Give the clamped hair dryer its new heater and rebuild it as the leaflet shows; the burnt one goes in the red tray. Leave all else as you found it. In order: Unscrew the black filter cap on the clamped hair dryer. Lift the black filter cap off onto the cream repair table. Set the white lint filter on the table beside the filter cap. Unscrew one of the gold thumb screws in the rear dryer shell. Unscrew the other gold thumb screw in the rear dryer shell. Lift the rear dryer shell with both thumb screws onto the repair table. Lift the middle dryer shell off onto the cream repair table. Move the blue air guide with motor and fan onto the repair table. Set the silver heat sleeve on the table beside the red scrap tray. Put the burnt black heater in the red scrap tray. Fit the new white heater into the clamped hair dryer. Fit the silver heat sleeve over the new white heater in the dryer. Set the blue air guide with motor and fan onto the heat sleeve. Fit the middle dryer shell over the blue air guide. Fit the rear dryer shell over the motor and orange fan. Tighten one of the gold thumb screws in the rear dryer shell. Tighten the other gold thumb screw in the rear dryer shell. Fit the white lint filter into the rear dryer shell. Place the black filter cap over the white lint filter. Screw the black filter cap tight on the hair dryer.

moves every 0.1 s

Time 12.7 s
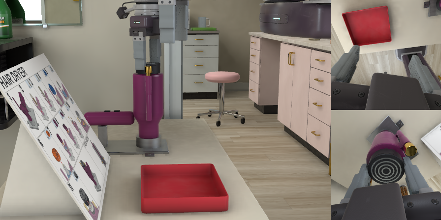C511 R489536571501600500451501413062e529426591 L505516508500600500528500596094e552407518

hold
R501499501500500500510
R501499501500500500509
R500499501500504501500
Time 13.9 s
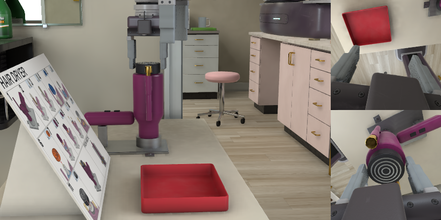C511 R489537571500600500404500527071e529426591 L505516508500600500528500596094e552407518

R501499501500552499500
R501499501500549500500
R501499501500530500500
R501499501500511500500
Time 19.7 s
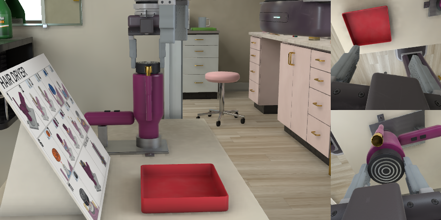C511 R489536571501600500400501491063e529425591 L505516508500600500527500596094e552407518

R501499501500447500500
R501499501500447501500
R501499501500447501500
R501499501500460501500
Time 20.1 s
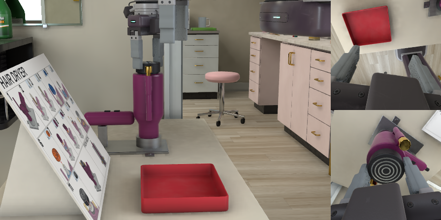C511 R489536571501600500431501428063e529425591 L505516508500600500528500596094e552407518

R501499501500482500500
hold
hold
R501499501500500500510
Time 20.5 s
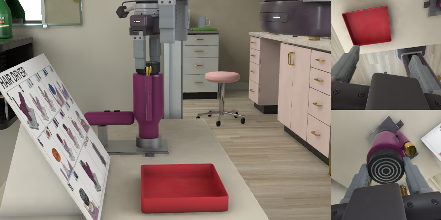C511 R489536571501600501452501412063e529425591 L505516508500600500528500596094e552407518

R501499501499500501508
hold
R501499501500500500500
R500499500500503500500
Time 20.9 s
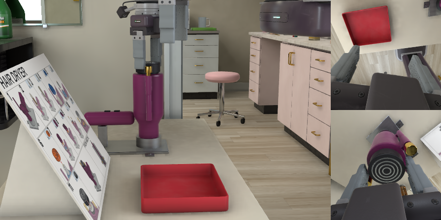C511 R489536571500600500452500412071e529425591 L505516508500600500528500596094e552407518

R500499500500521500500
R501499501500540500500
R502500501500548500500
R501500501500549500500
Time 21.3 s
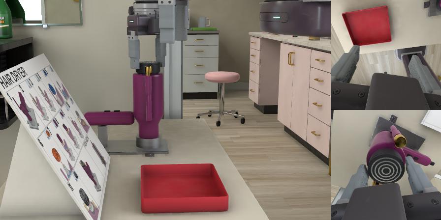C511 R489536571500600500415500447071e529425591 L505516508500600500528500596094e552407518

R501499500500549500500
R501499500500549499500
R501499501500550499500
R501499501500550500500
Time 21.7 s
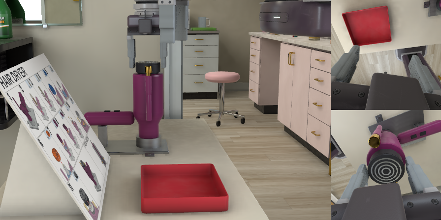C511 R489536571501600500402501519071e529425591 L505516508500600500528500596094e552407518

R501499501500549500500
R501499501500546500500
R501499501500529500500
hold
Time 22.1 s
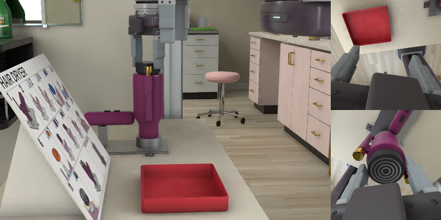C511 R489536571500600500432500573071e529425591 L505516508500600500528500596094e552407518

hold
hold
R501499501500500500486
hold
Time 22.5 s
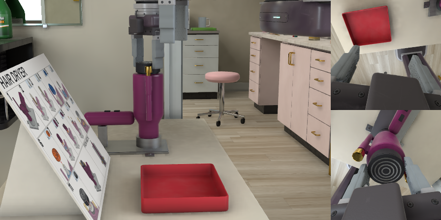C511 R489536571500600500432500574066e529425591 L505516508500600500528500596094e552407518

hold
hold
R501499501500488500500
R501499501500468500490
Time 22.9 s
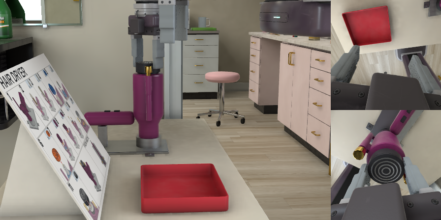C511 R489536571500600500423500563063e529425591 L505516508500600500528500596094e552407518

R501499501500455501500
R501498501500451501500
R501498501500450500500
R501498501500450500500
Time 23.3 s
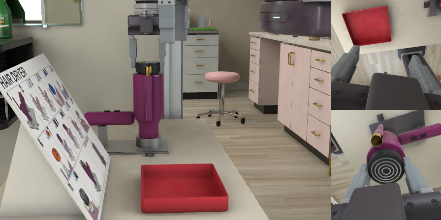C511 R489536571501600500400501503062e529425591 L505516508500600500527500596094e552407518

R501498501499451501500
R501497501499451500500
R501497501500451500500
R501497501500451501500
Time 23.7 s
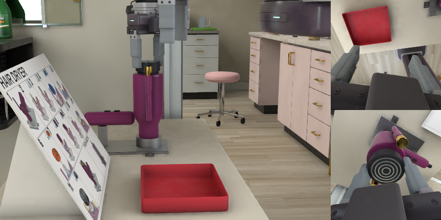C511 R489535571501600500432501427062e530425591 L505516508500600500528500596094e552407518

R501498501500462500500
R501499501500482500500
hold
hold
hold
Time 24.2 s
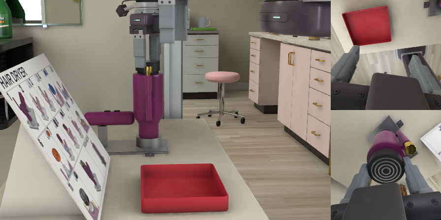C511 R489535571500600501453501412062e530425591 L505516508500600500528500596094e552407518

R501490500
R501481500500501500500
R502473501500504500500
R502469503500508500500
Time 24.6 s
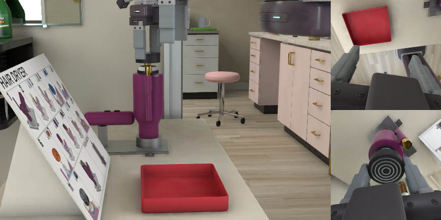C511 R489528571500600500450500413062e532420592 L505516508500600500528500596094e552407518

R501470509500512500500
R500475516500516499500
R499486524500517499500
R500497532500518500500
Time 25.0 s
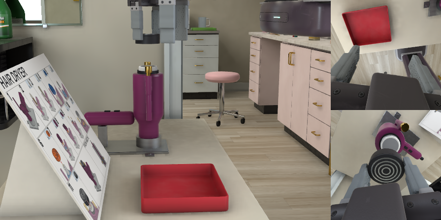C511 R489518576500600500435500424062e536414598 L506516508500600500528500596094e552407518

R500509537500518500500
R500518540500517500500
R499524540501517500500
R500527537501518500500
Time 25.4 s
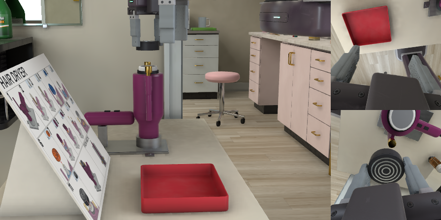C511 R488525594501600499415501447062e532415606 L505516508500600500527500596094e552407518

R500530535501518501500
R500532534501517501500
R499533532500517500500
R500535531500518500500
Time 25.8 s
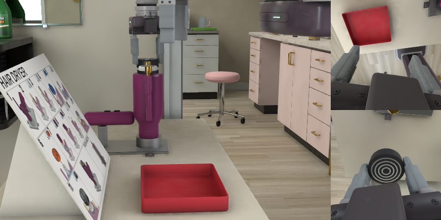C511 R487539609501600499404501472062e525423613 L505515508500600500527500596094e552407518

R500537530501518501500
R500537527501517501500
R500538525501517501500
R500539524501518501500
